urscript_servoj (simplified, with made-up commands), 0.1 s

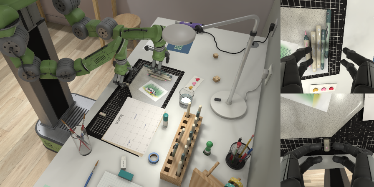R joints -33 4 62 53 74 -163 -160, 474 54 18, 0 0 -100, -6 -100 0, 24, tips 18 -20 131, 18 20 130, -18 20 131, -18 -20 130. L joints -2 26 64 15 38 -133 -46, 632 222 49, 1 17 -99, 7 98 17, 78, tips 18 47 146, 18 -47 146, -18 -47 146, -18 47 146. Torso joints 518. Base. Camera 987 -783 973, -30 61 -73, 91 41 -4
right: servoj([-0.5690, 0.0635, 1.0763, 0.9202, 1.2887, -2.8524, -2.7923])
right: rq_move(206)
right: set_thumb([0.018, -0.020, 0.131])
right: set_index([0.018, 0.020, 0.130])
right: set_middle([-0.018, 0.020, 0.131])
right: set_ring([-0.018, -0.020, 0.130])
left: servoj([-0.0351, 0.4622, 1.1195, 0.2621, 0.6711, -2.3131, -0.8087])
left: rq_move(97)
left: set_thumb([0.018, 0.047, 0.146])
left: set_index([0.018, -0.047, 0.146])
left: set_middle([-0.018, -0.047, 0.146])
left: set_ring([-0.018, 0.047, 0.146])
set_torso([0.518])
set_base([0.000, 0.000, 0.0000])

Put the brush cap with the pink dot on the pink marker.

right: servoj([-0.5694, 0.0702, 1.0119, 0.9710, 1.2596, -2.8209, -2.8217])
right: set_thumb([0.018, -0.021, 0.131])
right: set_index([0.018, 0.020, 0.131])
right: set_middle([-0.018, 0.021, 0.131])
left: servoj([-0.0359, 0.4439, 1.1107, 0.2778, 0.6575, -2.2922, -0.8198])
set_base([0.000, 0.000, 0.0001])
